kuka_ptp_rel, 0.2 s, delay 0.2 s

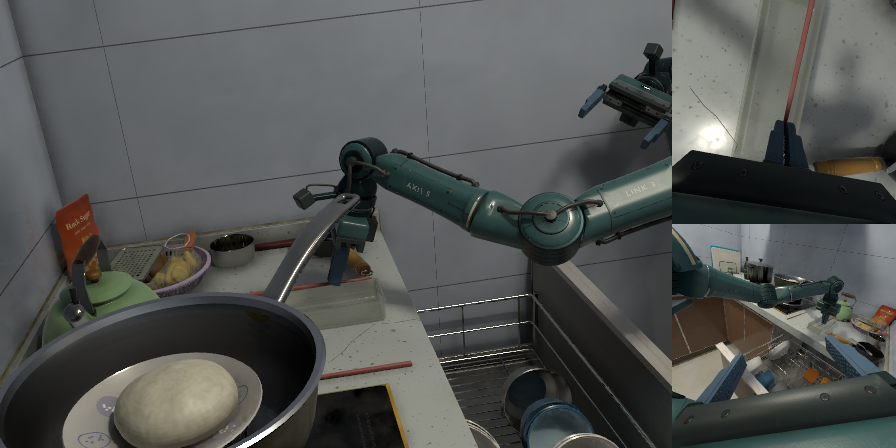R joints 27 0 -19 138 66 -89 144, 314 50 1020, 10 97 -24, 92 0 39, 110. L joints 65 42 -31 54 39 -93 37, 609 511 862, 25 20 -95, 69 -72 3, 4. Torso joints 283. Camera -112 1316 1385, 61 -70 -37, -78 -62 -11

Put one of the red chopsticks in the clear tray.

L: PTP_REL {A1 -1.79, A2 -0.22, A3 0.19, A4 -0.34, A5 -0.11, A6 1.89, A7 0.19}
L: GRIP(0.4)
